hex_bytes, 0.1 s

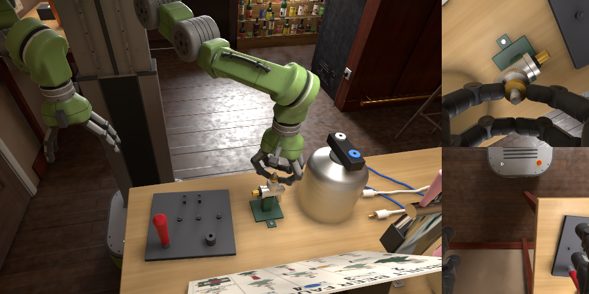R -331 447 490, 0 100 0, 98 0 20, 126, tips 18 -74 147, 18 74 147, -18 74 147, -18 -74 147. L 141 518 467, 0 100 0, -90 0 44, 17, tips 18 16 130, 18 -17 130, -18 -6 126, -18 7 126. Base. Camera 644, 0 67 74, 100 0 0

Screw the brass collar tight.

8008008008008008000008008008008008008008008008008008008008057CD8007F0801ABDFC2800800800800800800800800800800800800800800800
